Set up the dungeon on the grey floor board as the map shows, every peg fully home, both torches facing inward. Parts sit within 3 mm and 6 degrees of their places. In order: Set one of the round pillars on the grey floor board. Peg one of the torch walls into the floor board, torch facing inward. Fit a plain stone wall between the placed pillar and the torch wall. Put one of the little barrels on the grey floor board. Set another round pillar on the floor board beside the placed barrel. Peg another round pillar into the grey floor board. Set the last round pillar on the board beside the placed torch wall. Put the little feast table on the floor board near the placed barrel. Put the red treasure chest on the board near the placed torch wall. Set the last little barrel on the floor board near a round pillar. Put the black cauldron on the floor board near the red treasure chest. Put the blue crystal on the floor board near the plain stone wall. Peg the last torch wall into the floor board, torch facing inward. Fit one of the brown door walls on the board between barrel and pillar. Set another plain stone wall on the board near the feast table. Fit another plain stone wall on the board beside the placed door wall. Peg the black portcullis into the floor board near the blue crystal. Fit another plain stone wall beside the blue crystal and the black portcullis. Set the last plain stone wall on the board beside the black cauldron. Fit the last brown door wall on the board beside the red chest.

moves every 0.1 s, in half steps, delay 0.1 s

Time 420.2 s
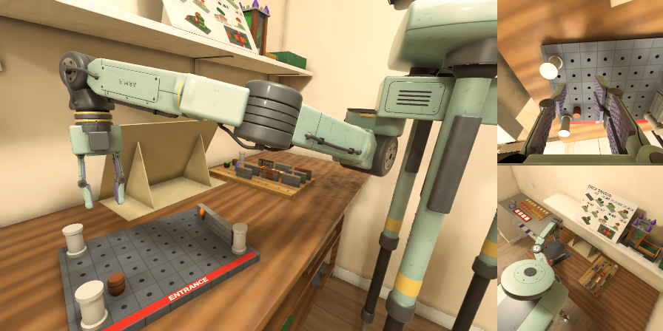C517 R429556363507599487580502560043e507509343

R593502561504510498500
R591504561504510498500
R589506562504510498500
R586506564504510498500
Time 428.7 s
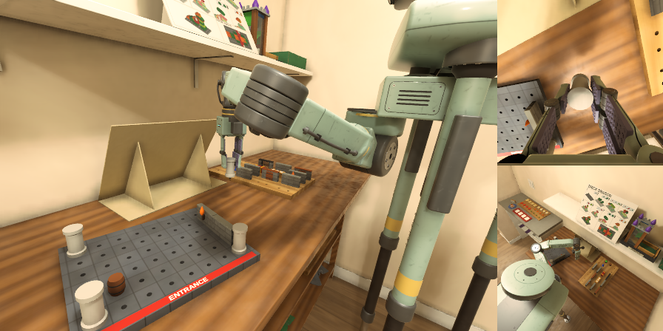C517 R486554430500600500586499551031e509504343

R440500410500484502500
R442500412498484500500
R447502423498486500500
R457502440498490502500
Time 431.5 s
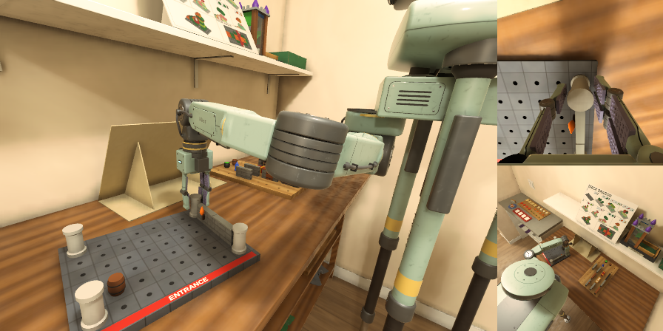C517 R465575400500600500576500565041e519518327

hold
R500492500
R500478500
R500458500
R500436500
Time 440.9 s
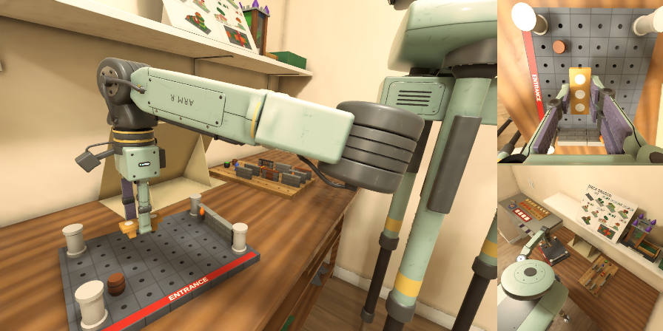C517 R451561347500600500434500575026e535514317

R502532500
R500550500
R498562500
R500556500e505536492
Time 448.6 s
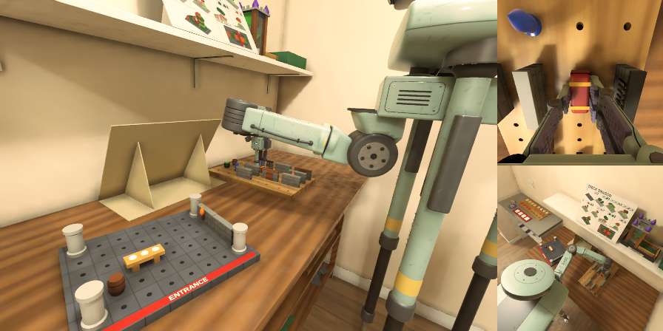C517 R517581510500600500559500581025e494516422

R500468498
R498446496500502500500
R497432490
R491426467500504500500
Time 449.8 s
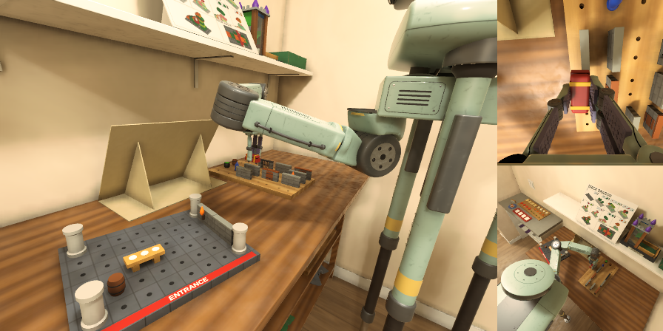C517 R506559473500600501565499576025e492507387

R465500398498504500500e521514400
R465502400498504500500e527516402
R465502402498504500500e531522408
R463500402498504500500e536522411
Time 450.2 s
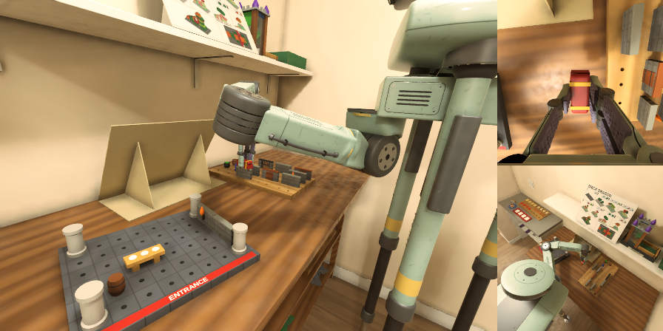C517 R499559450500600501567500574025e496511363

R461500402500504500500e551500408
R459500404500506500500e558484415
R456500406e555496427
R456500408498504500500
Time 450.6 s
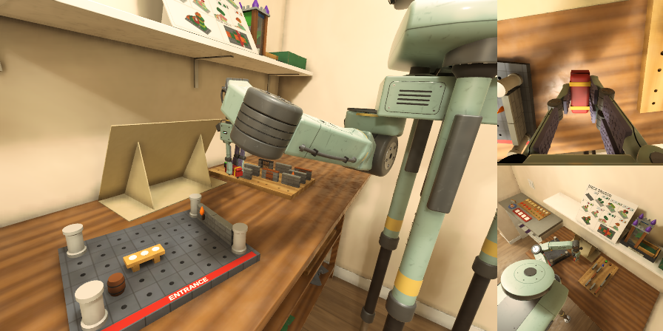C517 R489559429500600501570499572025e507512343

R454500405498504500500e553498443
R453500405498504502500e557482449
R452500407500504502500e550492458
R452500409500504500500e542512462
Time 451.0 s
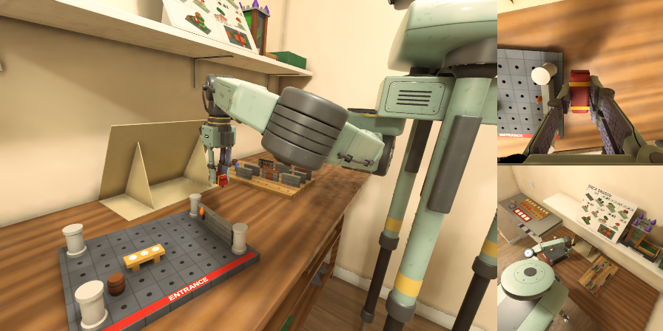C517 R479559408500600500572500570025e519512330

R450500409498504500500
R448502409498504502500
R450504411498504502500e534482481
R457506424500504500500e529474487
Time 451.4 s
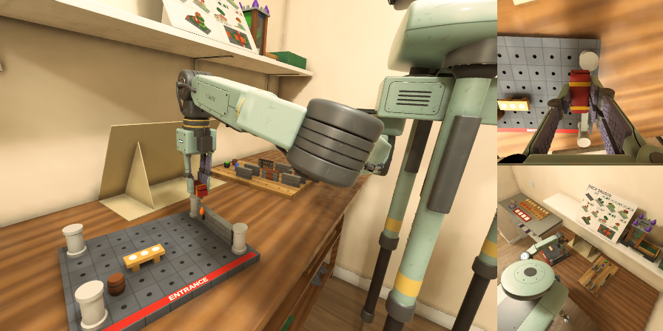C517 R468559388500600501574499567025e527515322

R464506438e517496490
R476510460498502502500
R486512477498502502500
R495508489
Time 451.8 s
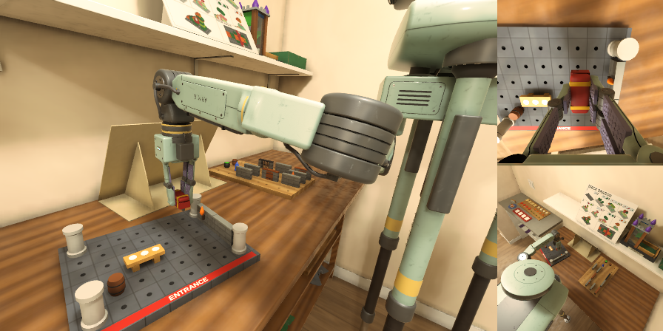C517 R461561376500600500575500566025e531512320

hold
hold
hold
hold
R500514502
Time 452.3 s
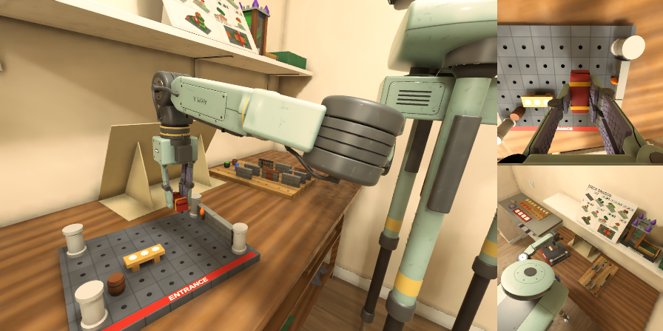C517 R460562375500600500575500566025e531513320

R500532502
R500550502
R500558500
R500554500
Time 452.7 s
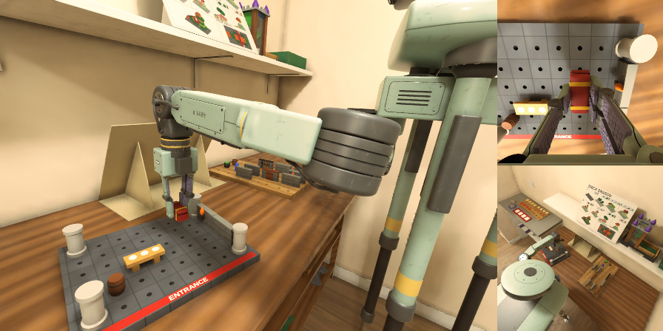C517 R460570375500600500575500566025e531516319

R500544500
R500530500
R500522500
R500516500
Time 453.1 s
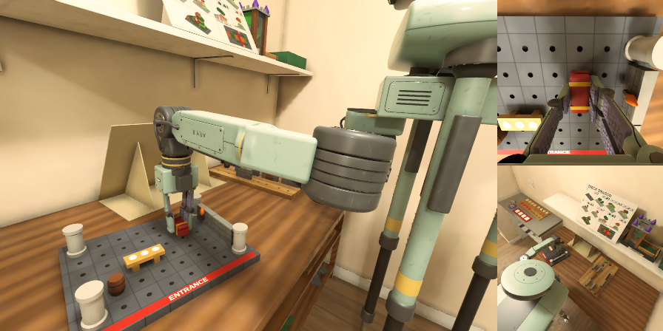C517 R460579375500600500575500566025e530521318

R500516502
R500508502
hold
hold
R500504502500500500510
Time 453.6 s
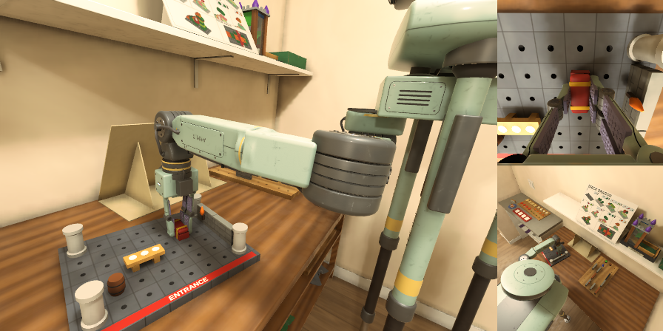C517 R460581375500600500575500566025e530522318

R500504502500500500508
hold
hold
R500492498
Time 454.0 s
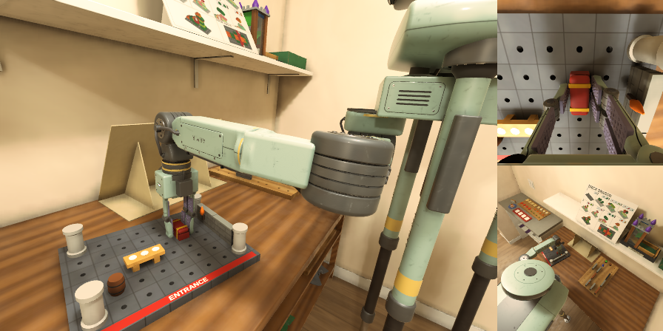C517 R460581375500600500575500566033e530522318

R500478500
R500458500
R500434502500502500500
R504428522500506500500
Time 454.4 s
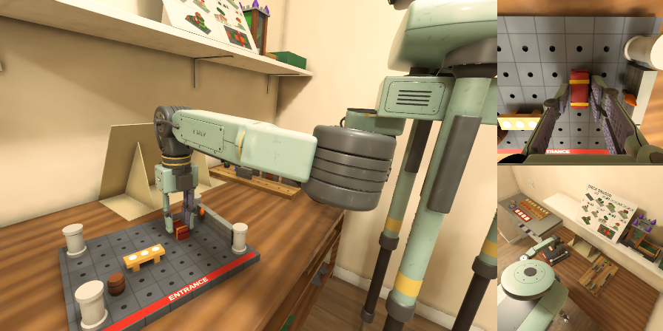C517 R460576375500600500575500566033e531520319

R513438557500512500500
R522456586500516500500
R527480597500514500500
R533492603500514498504
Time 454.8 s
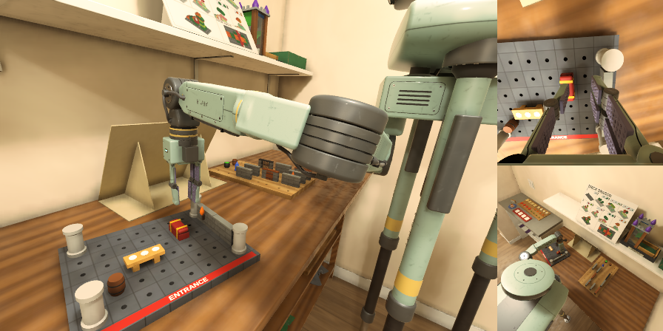C517 R463563386499600500580501560033e527513323

R537498602500516498500
R541500602500516500500
R543500600502516500500
R543500598502514500500
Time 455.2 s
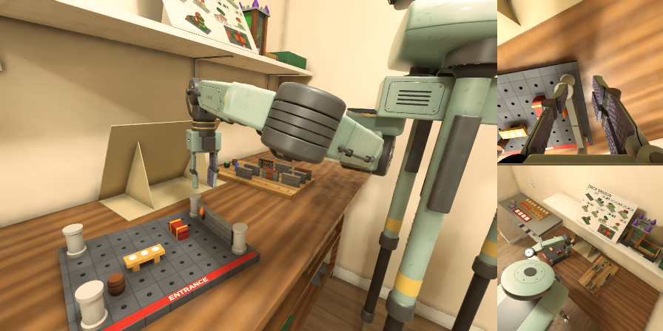C517 R471562409500600499587501550037e517509332

R545500599502514500500
R547500601500516498500
R545500599500516498500
R545500599502514500500e455498574
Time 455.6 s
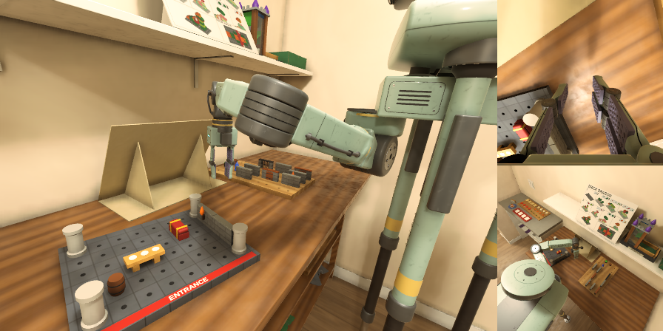C517 R482562431500600499592500539037e507507345

R545502597502514500500
R543502600502516500500
R539500600500516500500
R535500602500516500500
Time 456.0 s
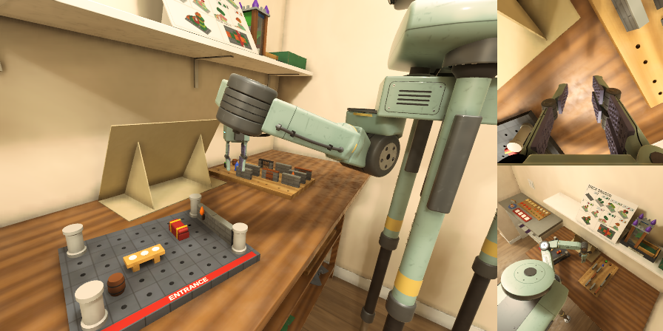C517 R492562453500600500596500528037e498505363

R530500605502516500500
R522500605502514500500
R514498608502514500500
R504500609502516500500
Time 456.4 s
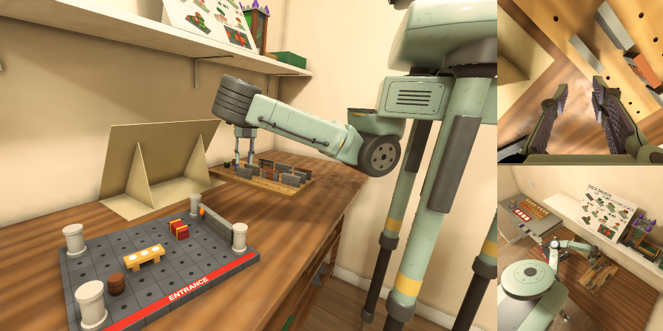C517 R499562476500600499599500517037e493504387

R494500610502516500500
R484500607502516500500
R476500604502514500500
R466502605502514500500
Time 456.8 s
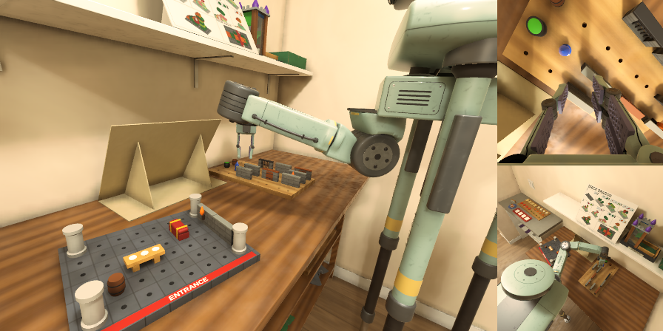C517 R499562500500600499600500505037e493506410

R460504603502516502500
R459508591502514502500
R463508575502512502500
R469510555502510502500
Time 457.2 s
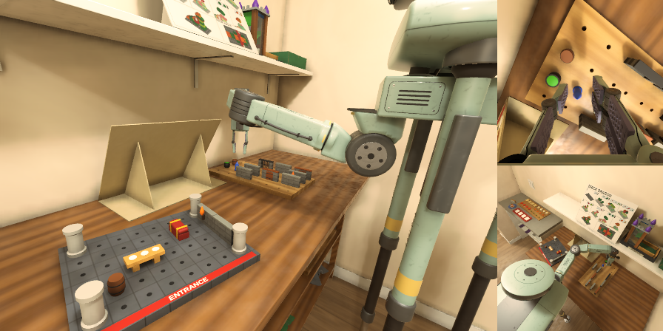C517 R492563522501600499600499494037e500510433

R479512534
R486510517
R491506505
hold
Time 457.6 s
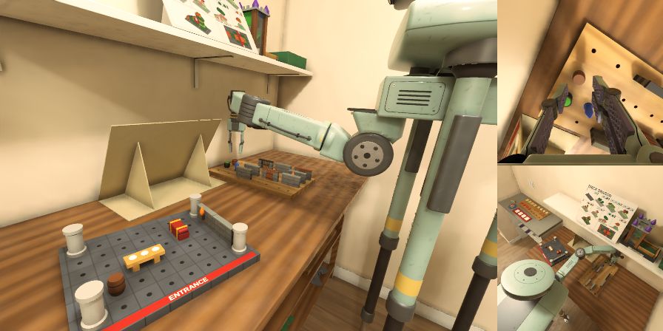C517 R487565531500600500599500490037e505513443

hold
hold
R500514500
R500530500
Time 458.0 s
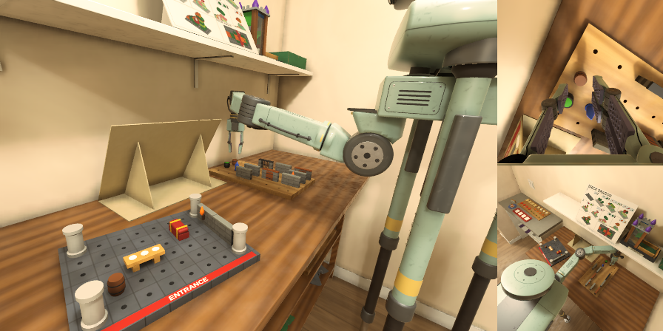C517 R487565531500600500599500490037e505513443

R498546500
R498552500
R500548500
R500538500
